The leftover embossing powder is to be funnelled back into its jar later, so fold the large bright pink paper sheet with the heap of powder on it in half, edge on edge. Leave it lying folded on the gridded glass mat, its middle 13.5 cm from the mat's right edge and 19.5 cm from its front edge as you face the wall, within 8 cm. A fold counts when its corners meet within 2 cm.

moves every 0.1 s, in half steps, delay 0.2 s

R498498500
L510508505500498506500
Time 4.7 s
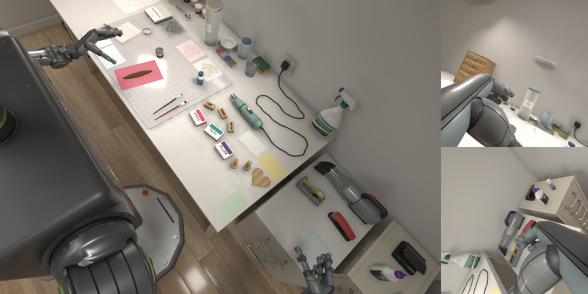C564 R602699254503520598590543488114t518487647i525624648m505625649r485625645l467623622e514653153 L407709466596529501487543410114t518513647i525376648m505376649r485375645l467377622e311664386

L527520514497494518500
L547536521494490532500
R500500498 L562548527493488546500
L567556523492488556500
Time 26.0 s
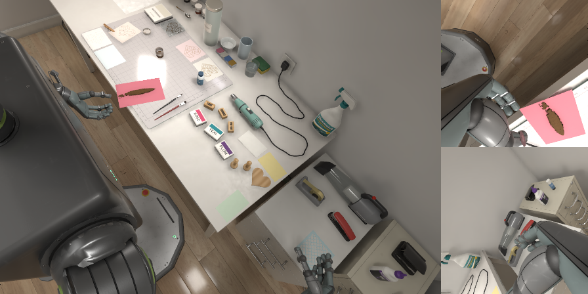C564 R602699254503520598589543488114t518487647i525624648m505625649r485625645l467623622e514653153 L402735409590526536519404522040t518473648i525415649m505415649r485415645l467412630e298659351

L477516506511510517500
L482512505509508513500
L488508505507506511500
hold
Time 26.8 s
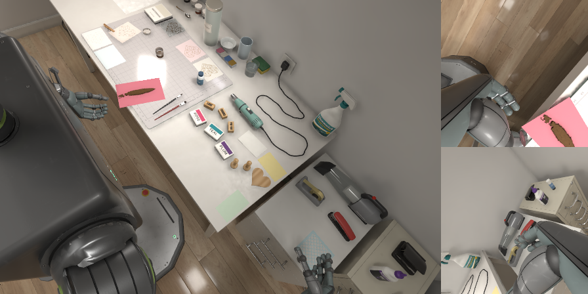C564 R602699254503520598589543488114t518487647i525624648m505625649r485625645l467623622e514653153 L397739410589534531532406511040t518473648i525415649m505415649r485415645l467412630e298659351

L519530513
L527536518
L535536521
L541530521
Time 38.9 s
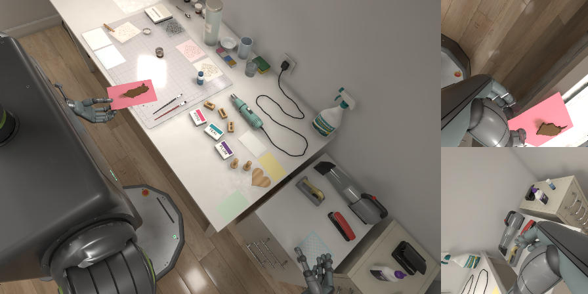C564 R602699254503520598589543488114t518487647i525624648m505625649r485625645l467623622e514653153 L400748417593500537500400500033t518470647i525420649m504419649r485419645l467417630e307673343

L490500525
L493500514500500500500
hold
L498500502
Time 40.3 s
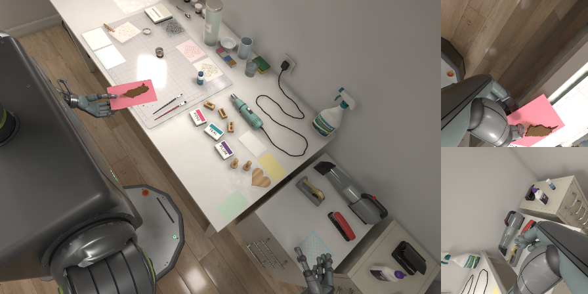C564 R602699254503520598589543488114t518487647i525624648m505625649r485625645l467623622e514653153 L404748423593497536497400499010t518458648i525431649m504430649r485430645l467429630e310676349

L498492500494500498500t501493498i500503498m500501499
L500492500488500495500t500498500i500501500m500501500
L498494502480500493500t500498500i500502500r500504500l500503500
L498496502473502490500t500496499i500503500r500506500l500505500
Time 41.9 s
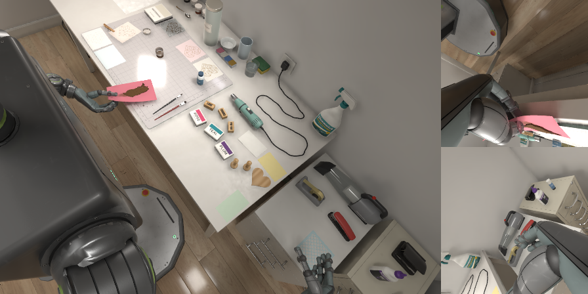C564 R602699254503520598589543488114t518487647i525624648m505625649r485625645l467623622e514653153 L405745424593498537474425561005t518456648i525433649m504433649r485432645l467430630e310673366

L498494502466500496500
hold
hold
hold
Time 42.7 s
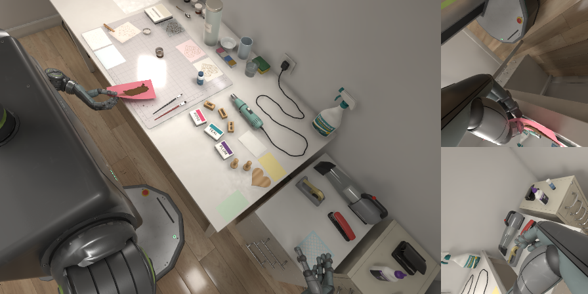C564 R602699254503520598589543488114t518487647i525624648m505625649r485625645l467623622e514653153 L404744424593503536472444578005t518456648i525433649m504433649r485432645l467430630e311673369

L500500498
hold
hold
hold
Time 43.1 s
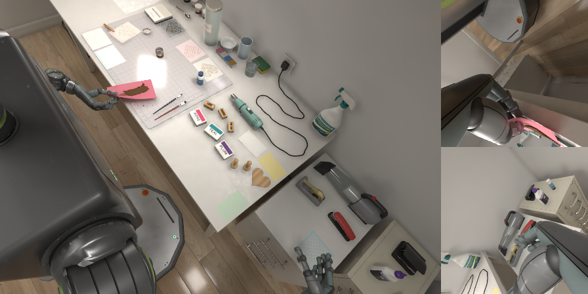C564 R602699254503520598589543488114t518487647i525624648m505625649r485625645l467623622e514653153 L405744424593503536472444578005t518456648i525433649m504433649r485432645l467430630e311674369

L500498500498500500500
L500498500484500499500
L500496502470498496500
L498496502458498495500
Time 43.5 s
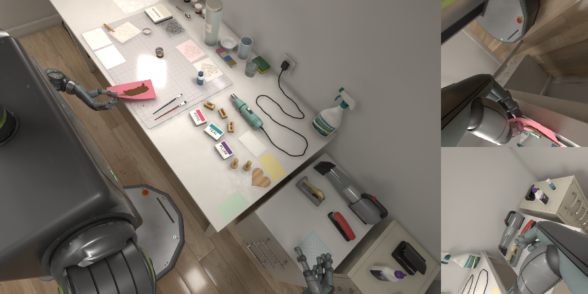C564 R602699254503520598589543488114t518487647i525624648m505625649r485625645l467623622e514653153 L405744424593504536471446579005t518456648i525433649m504433649r485432645l467430630e312674369

L500496502454498493500
L500496502454496495500
L502496502454496495500
L502496502452494495500
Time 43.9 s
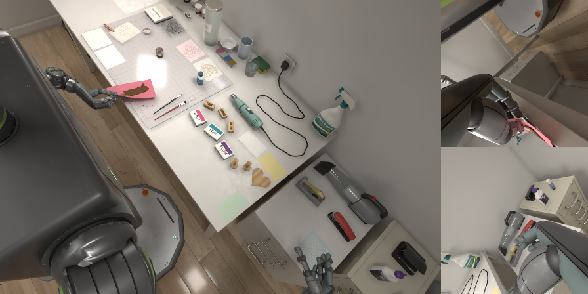C564 R602699254503520598589543488114t518487647i525624648m505625649r485625645l467623622e514653153 L405744424593510536469468589005t518456648i525433649m504433649r485432645l467430630e314675372

L502496504452494493500
L502496502452492493500
L502498504454492493500
L502498502454492495500
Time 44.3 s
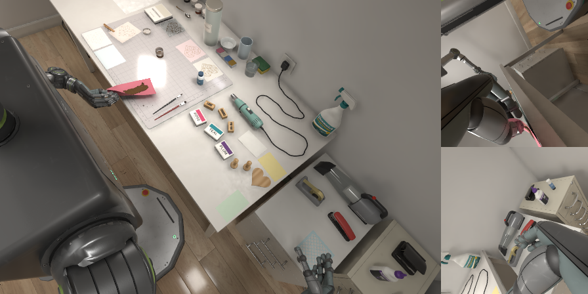C564 R602699254503520598589543488114t518487647i525624648m505625649r485625645l467623622e514653153 L405744424592516536465494593005t518456648i525433649m504433649r485432645l467430630e317678374

L502498502454492495500
L502496502454490495500
L502496504454488495500
L502496502454488495500
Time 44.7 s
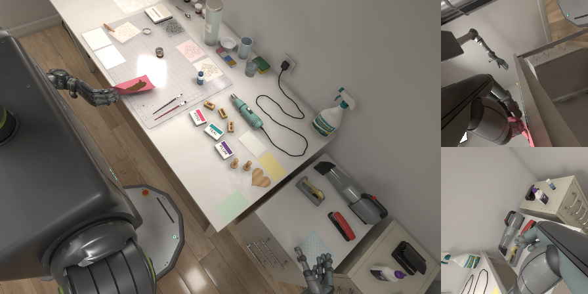C564 R602699254503520598589543488114t518487647i525624648m505625649r485625645l467623622e514653153 L405744425591523535461520590005t518456648i525433649m504433649r485432645l467430630e320680375

L502496502454488495500
L502496502454488493500
L502496502458486493500
L500498502470490496500
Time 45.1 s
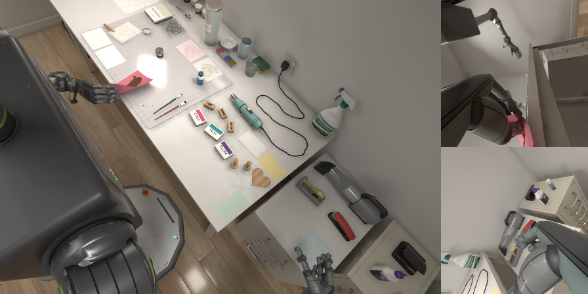C564 R602699254503520598589543488114t518487647i525624648m505625649r485625645l467623622e514653153 L406743425589529534456544578005t518456648i525433649m504433649r485432645l467430630e322682374

hold
hold
hold
hold
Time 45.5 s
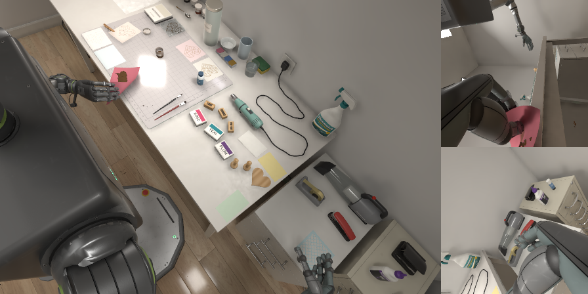C564 R602699254503520598589543488114t518487647i525624648m505625649r485625645l467623622e514653153 L406743426588532534453554570005t518456648i525433649m504433649r485432645l467430630e322683373

hold
hold
hold
Lt500499500
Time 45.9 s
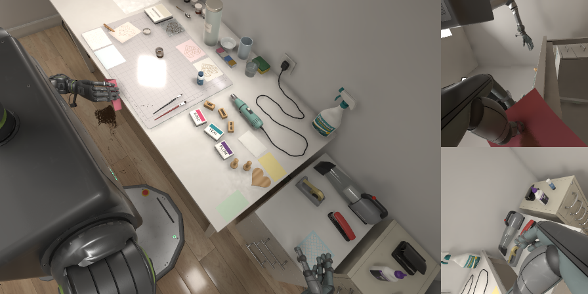C564 R602699254503520598589543488114t518487647i525624648m505625649r485625645l467623622e514653153 L406743426588532534453554570005t518456648i525433649m504433649r485432645l467430630e322683373

hold
hold
hold
hold
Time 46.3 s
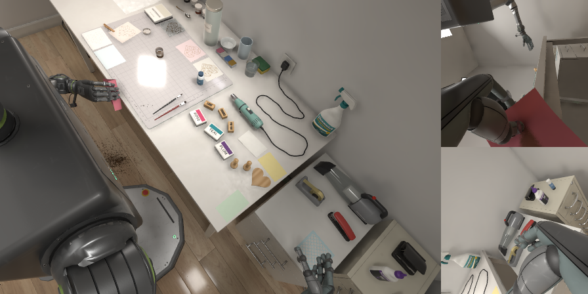C564 R602699254503520598589543488114t518487647i525624648m505625649r485625645l467623622e514653153 L406743426588532534453554570004t518455648i525433649m504433649r485432645l467430630e322683373

hold
hold
hold
hold
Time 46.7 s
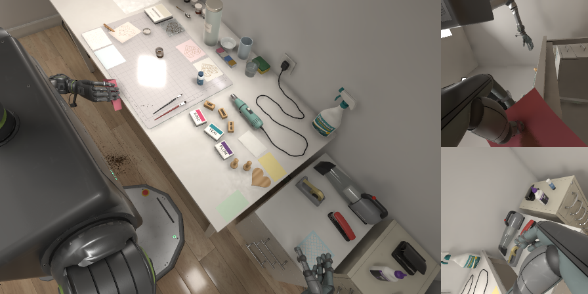C564 R602699254503520598589543488114t518487647i525624648m505625649r485625645l467623622e514653153 L406743426588532534453554570004t518455648i525433649m504433649r485432645l467430630e322683373

Lt499500499
hold
hold
hold
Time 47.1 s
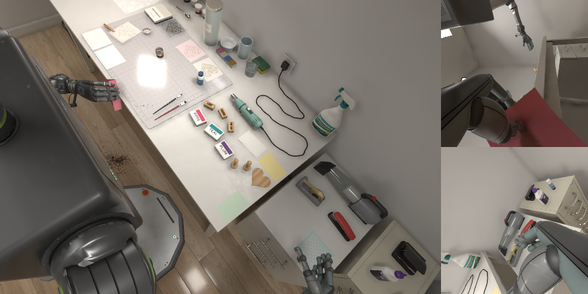C564 R602699254503520598589543488114t518487647i525624648m505625649r485625645l467623622e514653153 L406743426588532534453554570004t518455647i525433649m504433649r485432645l467430630e322683373

Lt500501500r500501500
Lt501497499i500502499r500505500l500504500
Lt501493498i500504498m500502499r500506500l500506500
Lt501491497i500505498
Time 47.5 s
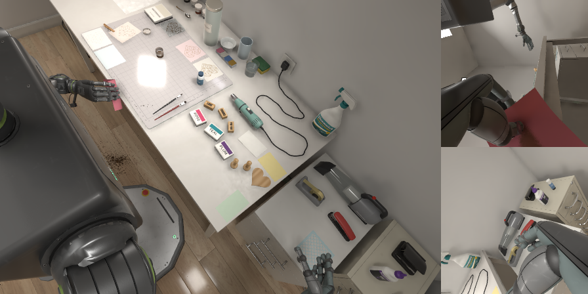C564 R602699254503520598589543488114t518487647i525624648m505625649r485625645l467623622e514653153 L406743426588532534453554570004t518455647i525433649m504433649r485433645l467431630e322683373

Lt501493498
hold
hold
hold
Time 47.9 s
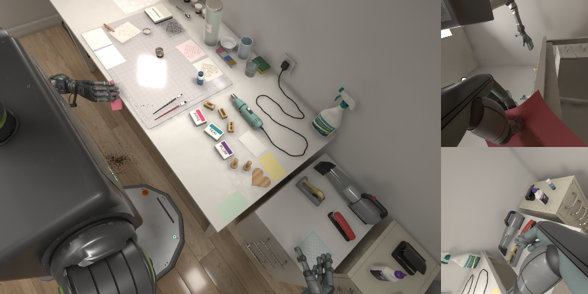C564 R602699254503520598589543488114t518487647i525624648m505625649r485625645l467623622e514653153 L406743426588532534453554570000t518451646i525435648m504435648r485438645l467436630e322683373

hold
Lt501496499
hold
hold
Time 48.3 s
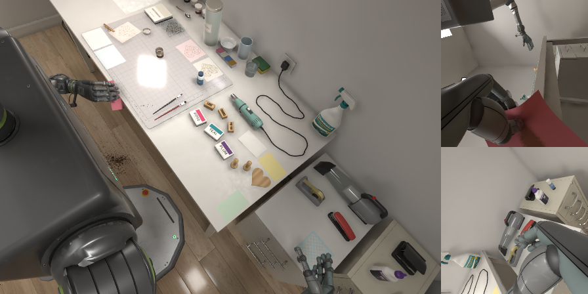C564 R602699254503520598589543488114t518487647i525624648m505625649r485625645l467623622e514653153 L406743426588532534453554570000t518451646i525435648m504435648r485438645l467436630e322683373

Lt500497499i499503500
Lt500498499i499502500
hold
Lt501499500r500501500
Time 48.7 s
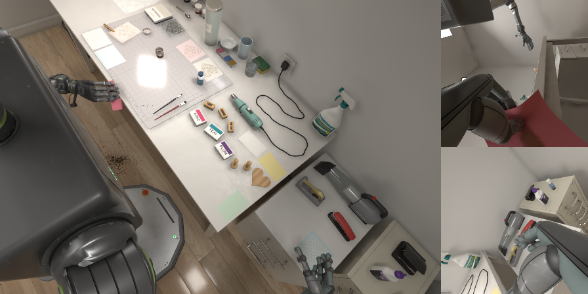C564 R602699254503520598589543488114t518487647i525624648m505625649r485625645l467623622e514653153 L406743426588532534453554570000t518451646i525435649m504435648r485438645l467436630e322683373

Lt501500500
hold
Lt501497499i500502499
hold
Lm501501500
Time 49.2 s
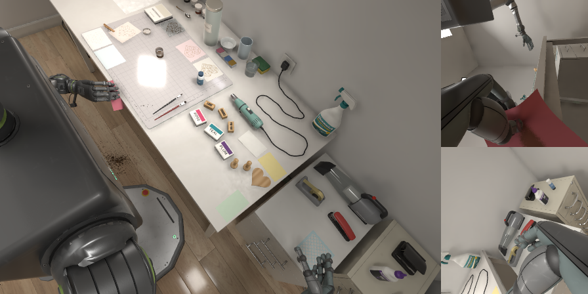C564 R602699254503520598589543488114t518487647i525624648m505625649r485625645l467623622e514653153 L406743426588532534453554570000t518452646i524436649m504435648r485439645l467436630e322683373

hold
hold
Lm500501500
hold
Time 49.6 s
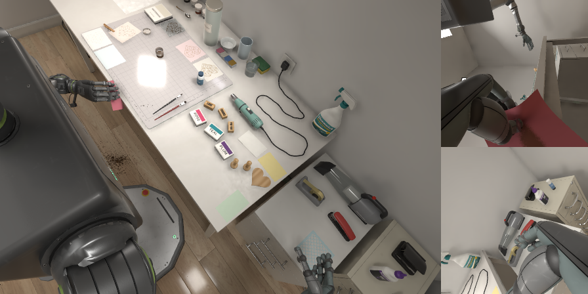C564 R602699254503520598589543488114t518487647i525624648m505625649r485625645l467623622e514653153 L406743426588532534453554570000t518451646i525435648m505435648r485439645l467436630e322683373

hold
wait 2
R498494500 L500494500
R498482500e500484500 L500482500e500484500
R498464500e500466500 L498466500e500466500
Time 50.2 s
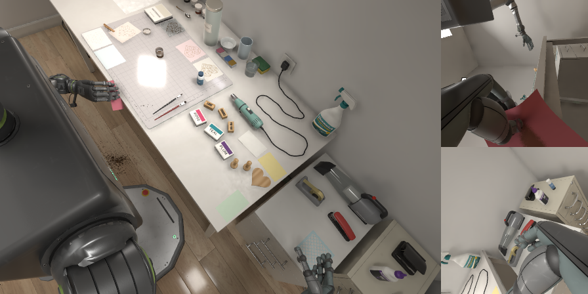C564 R602699254503520598589543488114t518487647i525624648m505625649r485625645l467623622e514653153 L406743426588532534453554570000t518451646i525435648m505436648r485439645l467436630e322683373

R498446500e502448498 L498448500e498450500
R498436500e504436496 L498438500e494442500
R498438500e504438496 L500438500e494442500
R500442500e502444498 L498442500e498446500
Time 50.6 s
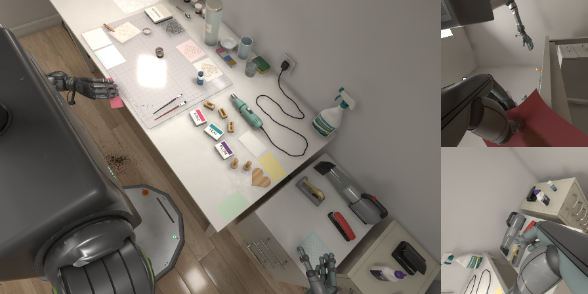C564 R602691254503520598590543488114t518487647i525624648m505625649r485625645l467623622e515646152 L406736426588532534453554570000t518451646i525435648m505436648r485439645l467436630e321676373

R500446500e500448500 L500446498e500448498
R500446500e500448500 L498446500e500448500
R498448500e500450500 L500448500e502450500
R498448500e500450500 L498448500e502450500
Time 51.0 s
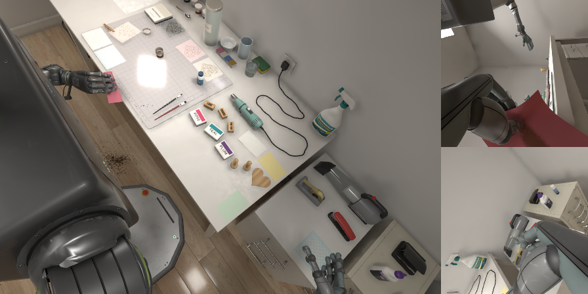C564 R602682254503520598589543488114t518487647i525624648m505625649r485625645l467623622e515636152 L406727426588532534453554570000t518451646i525435648m505436648r485439645l467436630e321667373

R498452500e496456504 L500454500e506454500
R498466500e494470506 L498468500e510464501
hold
hold
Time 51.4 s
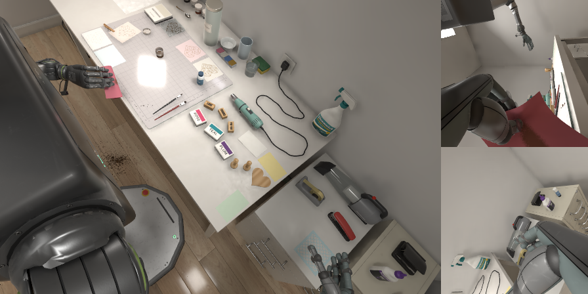C564 R602674254503521598590543488114t518487647i525624648m505625649r485625645l467623622e515629152 L406719426588532534453554570000t518451646i525435648m505436648r485439645l467436630e321659373

L500498500
hold
hold
hold
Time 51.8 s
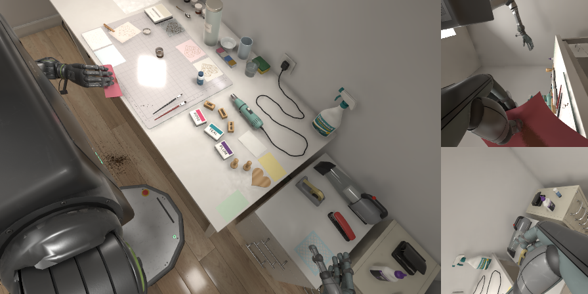C564 R602674254503520598589543488114t518487647i525624648m505625649r485625645l467623622e514629153 L406718426588532534453554570000t518451646i525435648m505436648r485439645l467436630e322658373

hold
L498486494492498501500
L497472488482496503500
L495456482471494506500
L496444478465492508500
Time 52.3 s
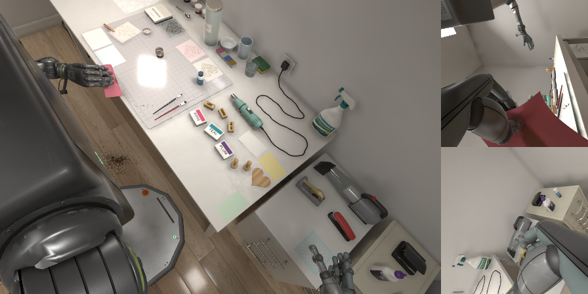C564 R602674254503520598589543488114t518487647i525624648m505625649r485625645l467623622e514628153 L406717425588534534452557567000t518451646i525435648m505436648r485439645l467436630e320657372

L496438474461492509500
L498434472459492507500
L500436470457492507500
L506438468457492509500
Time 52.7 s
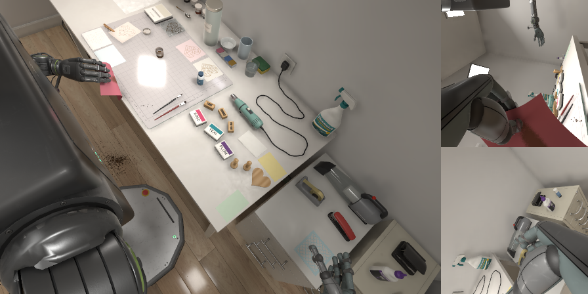C564 R602674254503520598589543488114t518487647i525624648m505625649r485625645l467623622e514628153 L405708421584545529446567552000t518451646i525435648m505436648r485439645l467436630e311649369

L515442465457490509500
L525444462459490511500
L539448457461490513500
L553452454461490515500
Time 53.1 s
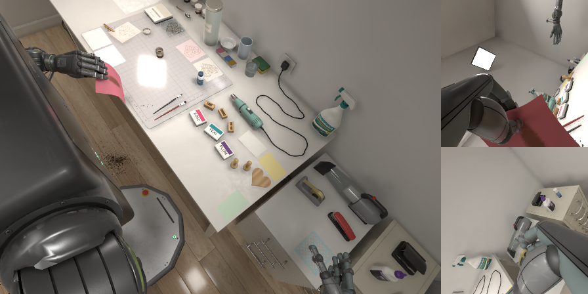C564 R602674254503520598589543488114t518487647i525624648m505625649r485625645l467623622e514628153 L407699415580556521440574531000t518451646i525435648m505436648r485439645l467436630e304640366

L570460447463490515500
L580466442465490516500
L582474444471492514500
L578482449477494512500
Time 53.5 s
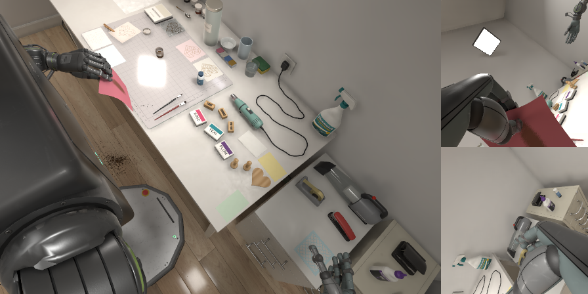C564 R602674254503520598589543488114t518487647i525624648m505625649r485625645l467623622e514628153 L417693406573567511432572512000t518451646i525435648m505436648r485439645l467436630e302637363

L574488453481496511500
L571494457485496507500
L571498457487498507500
L573502457490498505500
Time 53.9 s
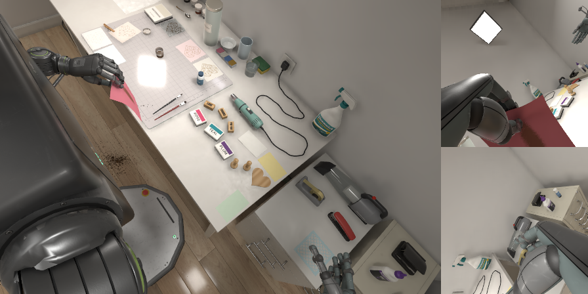C564 R602674254503520598589543488114t518487647i525624648m505625649r485625645l467623622e514628153 L430691397568573505427568501000t518451646i525435648m505436648r485439645l467436630e306646357

L579504456490498505500
L584506452490498505500
L590508448491500507500
L596512445491500507500
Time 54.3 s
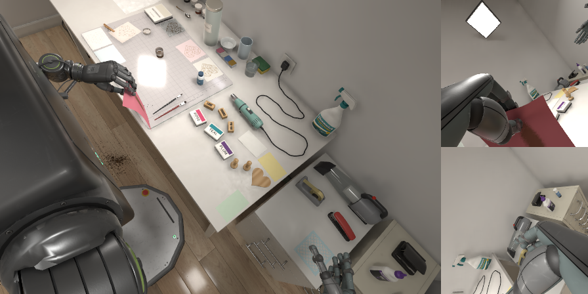C564 R602674254503520598589543488114t518487647i525624648m505625649r485625645l467623622e514628153 L443691390566575502425566496000t518451646i525435648m505436648r485439645l467436630e318660347

L600512441491500507500
L602514441492500505500
L590510446492500505500
L573508457
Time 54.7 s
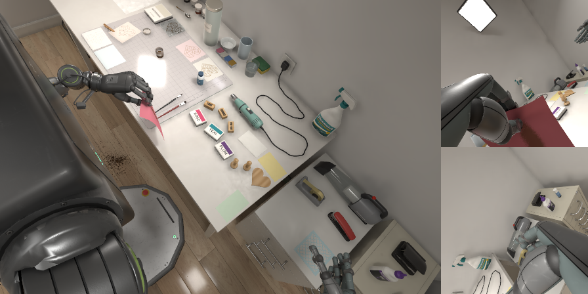C564 R602674254503520598589543488114t518487647i525624648m505625649r485625645l467623622e514628153 L459693380563578499423563493000t518451646i525435648m505436648r485439645l467436630e340675331

L544506473496500504500
L521502487
hold
hold
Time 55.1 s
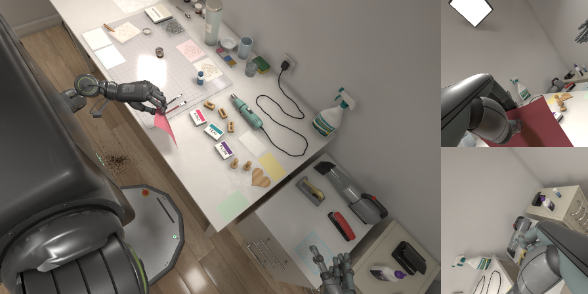C564 R602674254503520598589543488114t518487647i525624648m505625649r485625645l467623622e514628153 L469695375561579497421561491000t518451646i525435648m505436648r485439645l467436630e355680322

hold
hold
L498500500
hold
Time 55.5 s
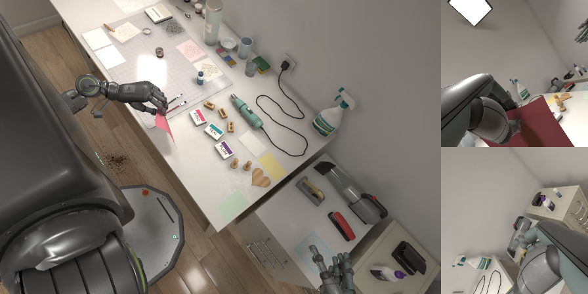C564 R602674254503520598589543488114t518487647i525624648m505625649r485625645l467623622e514628153 L470695375561579497421561491000t518451646i525435648m505436648r485439645l467436630e355680322

L496500500
L494500500
hold
hold
hold
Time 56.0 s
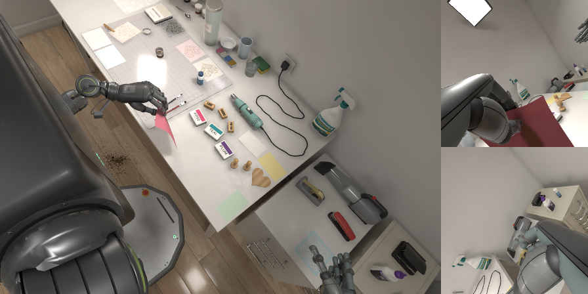C564 R602674254503520598589543488114t518487647i525624648m505625649r485625645l467623622e514628153 L469695374561579497421561491000t518451646i525435648m505436648r485439645l467436630e355680321

L498502504502508500500
L500506506504516500500
L499510510508526501500
L499514512510532501500
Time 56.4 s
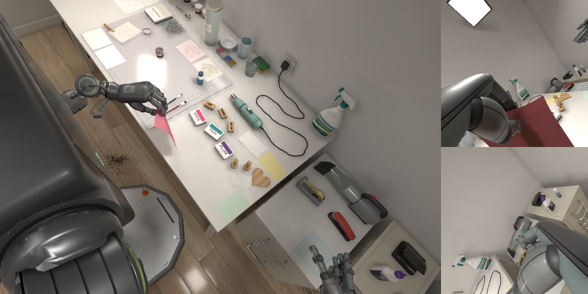C564 R602674254503520598589543488114t518487647i525624648m505625649r485625645l467623622e514628153 L469695374561579495421561494000t518451646i525435648m505436648r485439645l467436630e354680324

L499516514512536501500
L499516512512538501500
L501516512512540503500
L503518512512540503500
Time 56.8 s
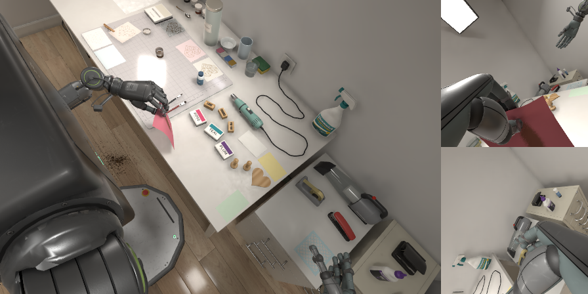C564 R602674254503520598589543488114t518487647i525624648m505625649r485625645l467623622e514628153 L469698376559580489421560513000t518451646i525435648m505436648r485439645l467436630e353682339

L511526511512538501500
L517536509510534501500
L528544504508524501500
L534550500
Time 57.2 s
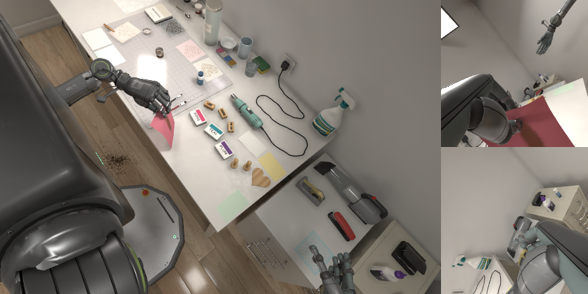C564 R602674254503520598589543488114t518487647i525624648m505625649r485625645l467623622e514628153 L471702377555582482426558534000t518451646i525435648m505436648r485439645l467436630e357683351

L538554497502506498500
L538556497500502496500
L536556495499500492500
L532558494497500488500
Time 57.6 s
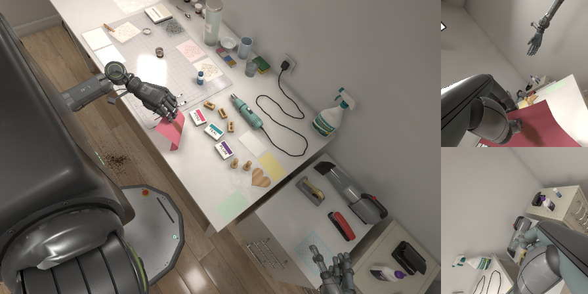C564 R602674254503520598589543488114t518487647i525624648m505625649r485625645l467623622e514628153 L477711377554582480428557540000t518451646i525435648m505436648r485439645l467436630e366686351

L527558492495498480500
L517558491496498474500
L501552492494496468500
L486542493492496465500
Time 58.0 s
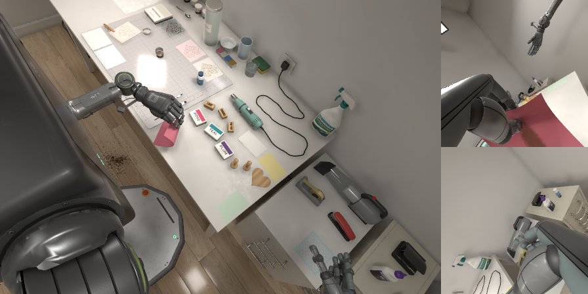C564 R602674254503520598589543488114t518487647i525624648m505625649r485625645l467623622e514628153 L483720376562575478434565538000t518451646i525435648m505436648r485439645l467436630e371687349

L474534496491494463500
L468528496491494461500
L466526498491494461500
L466524498491494461500
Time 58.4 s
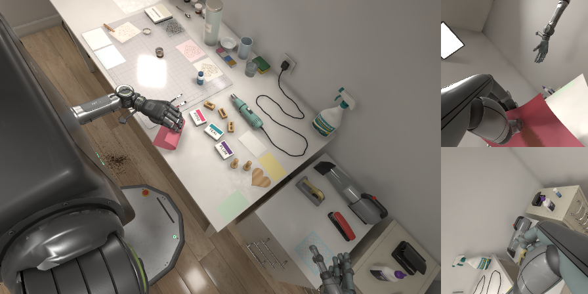C564 R602674254503520598589543488114t518487647i525624648m505625649r485625645l467623622e514628153 L481726375577560477448579533000t518451646i525435648m505436648r485439645l467436630e371687347

L466524498491494461500
L468522498491496461500
L472520498492496467500
L478514498494498473500
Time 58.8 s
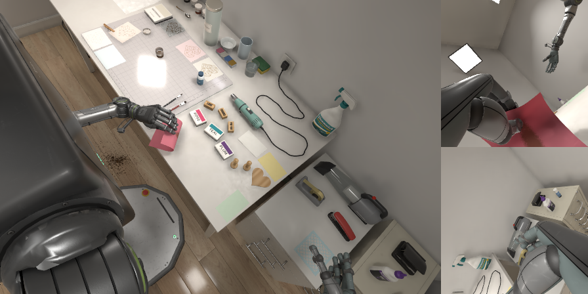C564 R602674254503520598589543488114t518487647i525624648m505625649r485625645l467623622e514628153 L476729374589540477467590527000t518451646i525435648m505436648r485439645l467436630e372688349

L486508499
hold
hold
L498500500500500500500
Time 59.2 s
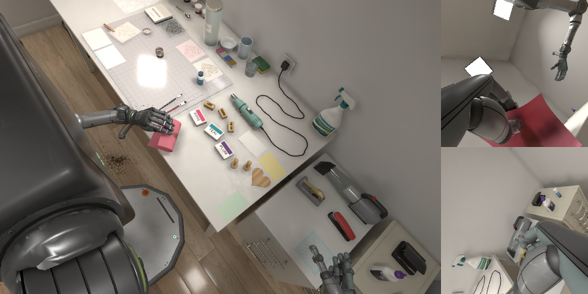C564 R602674254503520598589543488114t518487647i525624648m505625649r485625645l467623622e514628153 L474731374593528478477594524000t518451646i525435648m505436648r485439645l467436630e376688352

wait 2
L492500503498502500500
L485504507496502498500
L477508512496504498500
L475512516494506498500
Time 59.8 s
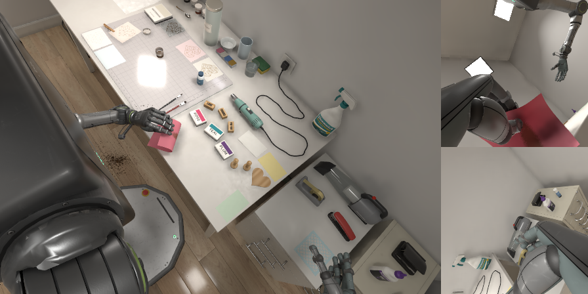C564 R602674254503520598589543488114t518487647i525624648m505625649r485625645l467623622e514628153 L473731374593528477478595524000t518451646i525435648m505436648r485439645l467436630e376688352

L473514518494506500500
L473514518494508500500
L473516516496506506500
L477518514497506512500
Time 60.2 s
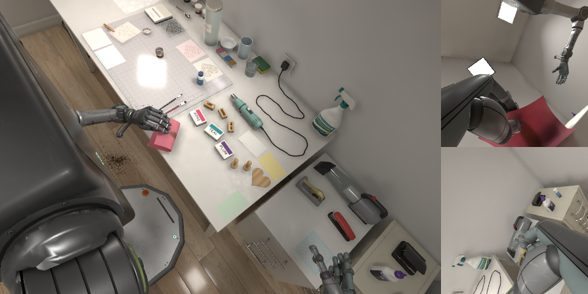C564 R602674254503520598589543488114t518487647i525624648m505625649r485625645l467623622e514628153 L469733377593526473479595521000t518451646i525435648m505436648r485439645l467436630e376688357

L481520511499504518500
L485520507498504522500
L489518507499504520500
L492514505501502516500
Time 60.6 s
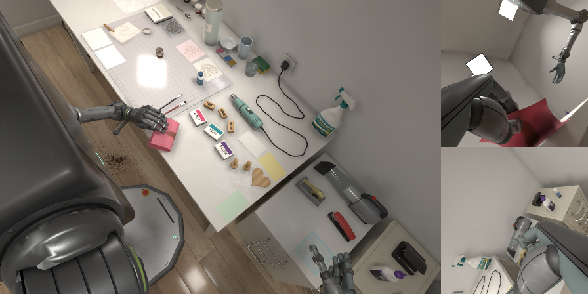C564 R602674254503520598589543488114t518487647i525624648m505625649r485625645l467623622e514628153 L466737379589533470472594521000t518451646i525435648m505436648r485439645l467436630e375687359

L494508504501502510500
hold
L498500500500500502500
hold
